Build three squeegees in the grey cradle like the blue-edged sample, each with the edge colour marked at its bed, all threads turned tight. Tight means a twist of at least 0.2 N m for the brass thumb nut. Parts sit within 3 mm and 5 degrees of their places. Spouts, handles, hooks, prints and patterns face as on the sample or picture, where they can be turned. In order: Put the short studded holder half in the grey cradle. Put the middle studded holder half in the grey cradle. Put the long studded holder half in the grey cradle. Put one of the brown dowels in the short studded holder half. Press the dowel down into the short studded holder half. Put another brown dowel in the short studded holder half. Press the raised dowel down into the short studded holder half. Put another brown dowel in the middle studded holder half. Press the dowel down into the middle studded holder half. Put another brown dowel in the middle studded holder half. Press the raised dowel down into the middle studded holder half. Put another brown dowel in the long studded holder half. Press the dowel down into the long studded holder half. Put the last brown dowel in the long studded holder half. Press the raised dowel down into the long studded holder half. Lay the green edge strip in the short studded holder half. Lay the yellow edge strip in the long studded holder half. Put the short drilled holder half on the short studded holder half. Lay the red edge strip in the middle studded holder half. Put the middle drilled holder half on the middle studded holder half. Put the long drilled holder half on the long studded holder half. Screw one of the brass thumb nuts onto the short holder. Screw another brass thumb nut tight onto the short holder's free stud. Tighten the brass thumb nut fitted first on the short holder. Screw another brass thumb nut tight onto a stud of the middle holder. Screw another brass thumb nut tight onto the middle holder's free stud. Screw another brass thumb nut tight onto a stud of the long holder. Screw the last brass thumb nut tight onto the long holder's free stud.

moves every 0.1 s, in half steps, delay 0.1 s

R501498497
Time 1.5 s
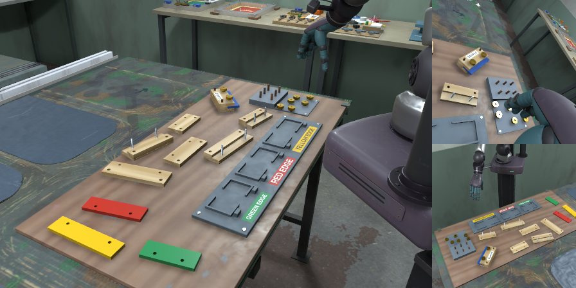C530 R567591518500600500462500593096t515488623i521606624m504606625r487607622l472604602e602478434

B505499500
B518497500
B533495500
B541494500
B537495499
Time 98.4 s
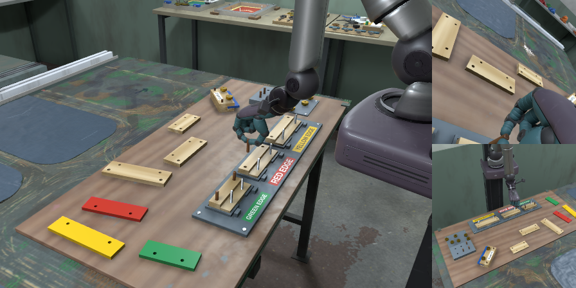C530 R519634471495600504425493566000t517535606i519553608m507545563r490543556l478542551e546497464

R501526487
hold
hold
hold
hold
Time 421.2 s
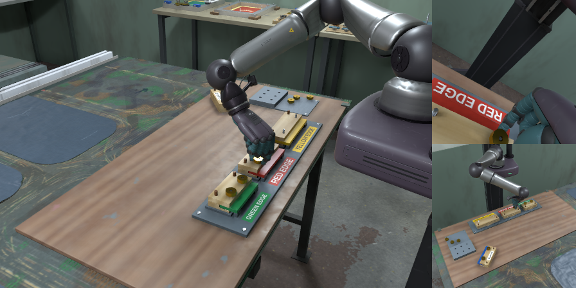C530 R526640466500600500578500437008t514531624i516563625m507545562r490543556l478541551e575551511

R502500499501526502500
R502500499501528502500
R502500499501528502500
R502500499500526500500
R503500501500522500500
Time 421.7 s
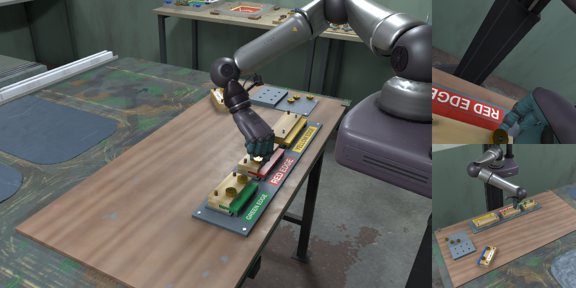C530 R526640466500600500568500426008t514531624i516563625m507545562r490543556l478541551e578551512

R502500499500516500500
R502500499500514500500
R502498499500496500500
hold
Rt517544475i509460477
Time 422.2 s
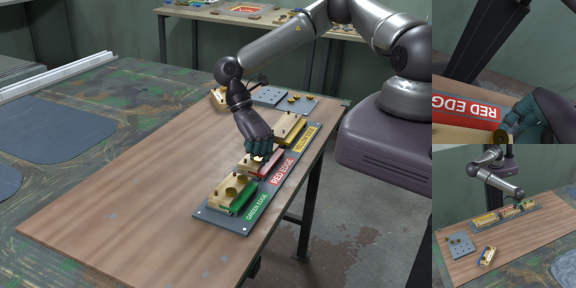C530 R526640466500600500560500420008t513531624i516563625m507545562r490543556l478541551e581551512

hold
R502500499
Rt510524491i504478492
R502498499t500501500i501500500
R502496499t500498500i500502500
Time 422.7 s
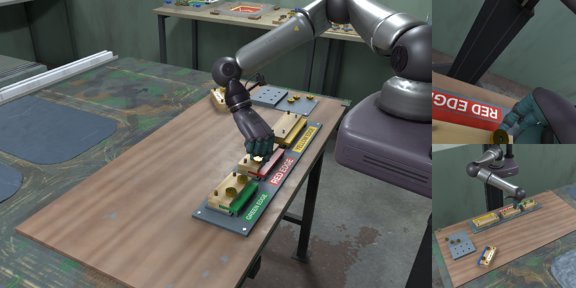C530 R526640466501600500564500423008t513531624i517563626m507545562r490543556l478541551e579551512

R502496499t501496500i499504500
R503488501t502492500i499507500m500499503r500499502l500499501
R505472507t502492500i499508500m500499507r500498506l501498505
R512458530500496500500t501496500i499503500m499499509r500499504l500499504
R526454563500488500500t501500500r500497504
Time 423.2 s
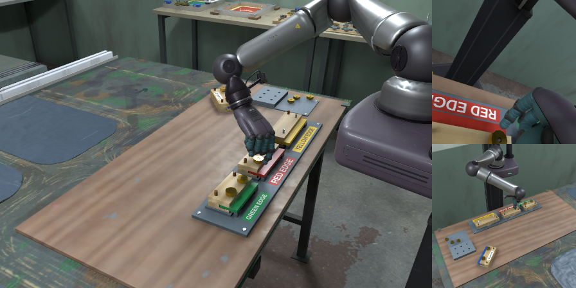C530 R526637467500600500563500422021t514522624i515572626m507543567r490542560l478540554e580550512

R540462596500470500500i500498500m499500505r500498504l501499504
R550476618500446500500m500500502r500499505l501499504e532476499
R552488630500424500500m500500502l501499504e519482499
R554496634502408499500e512480497
R555498635502398499500e514476496
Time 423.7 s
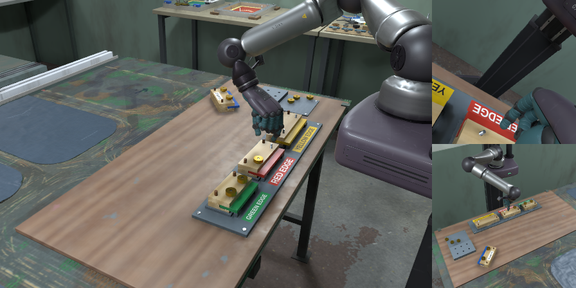C530 R534632487499600500583501445019t515523624i515571626m506543573r490540566l479539559e587544512

R556498635502392499500e522470495
R555498637502390499500e532466493
R557498636501390497500e542462491
R555498637504390498500e556458488
R555498637504390498500e567456485
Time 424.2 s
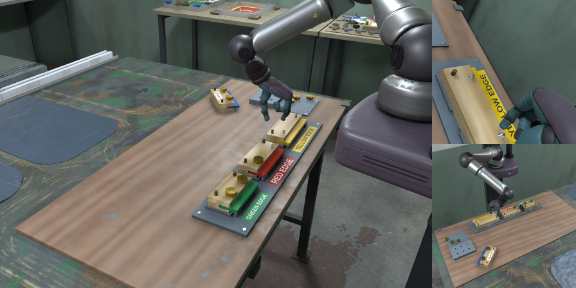C530 R544632515499600500599501515019t515523624i515571626m506543574r490540566l479539559e593538511

R555498637504390498500e581458481
R555498637502390499500e592460477
R556498635502390499500e599466472
R557498636502390499500e603474467
R556498635502388499500e606484464
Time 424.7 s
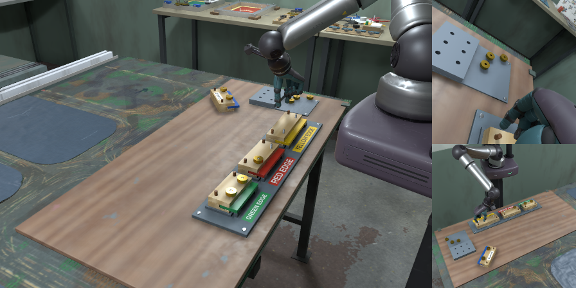C530 R554632543499600499563501578019t515523624i515571626m506543574r490540566l479539559e609530508

R555498635504388500500
R555498635503394501500
R556500635503404501500
R553508627504424500500e543530493
R549528616505448502500e523550508
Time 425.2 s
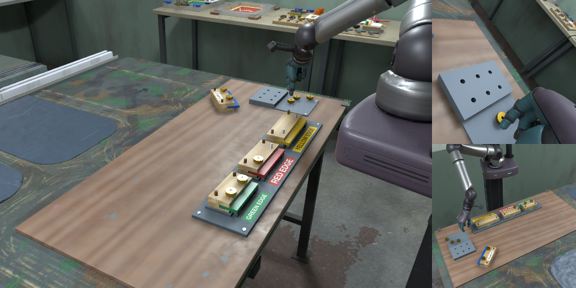C530 R565632570500600498497502600019t515523624i515571626m506543574r490540566l479539559e627528502

R535542589e511560515
R521550556503486503500
R509542527
R504526509
hold
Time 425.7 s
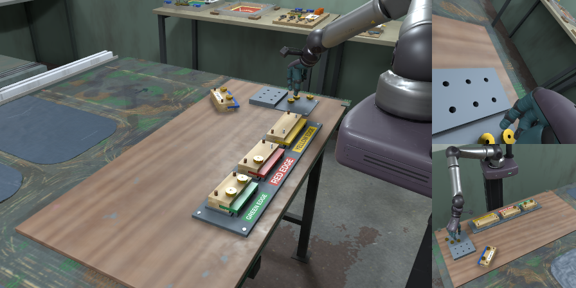C530 R570640585499600500479500598019t515523624i515571626m506543574r490540566l479539559e629538504

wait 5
R498496496
hold
hold
R496508495500502500500
R494520496
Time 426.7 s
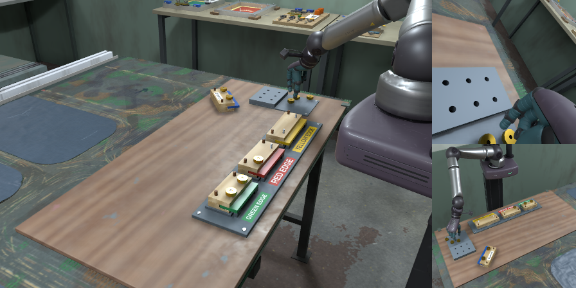C530 R570641585499600500479500598019t515523624i515571626m506543574r490540566l479539559e629539505

R494530496
R495534498502502499500
R497530499
R498526496
R501516497
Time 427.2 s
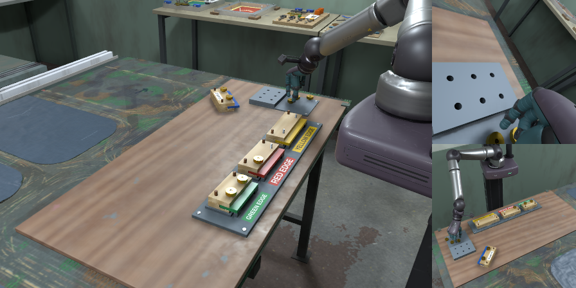C530 R569647585499600500480500598019t515523624i515571626m506543574r490540566l479539559e627543506

R501508497500500500500
hold
hold
hold
Rt500504500i499494500
hold
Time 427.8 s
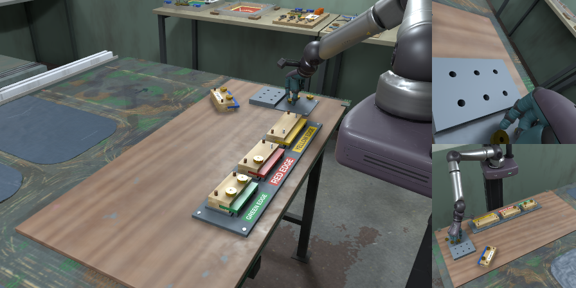C530 R569649585500600500480500598019t515523624i515571626m506543574r490540566l479539559e627544507

Rt500504500i500494499
Rt500504500i501493499
Ri501494500
Ri500497499
Rt501509498i501492497m500500498r500500498l500501498
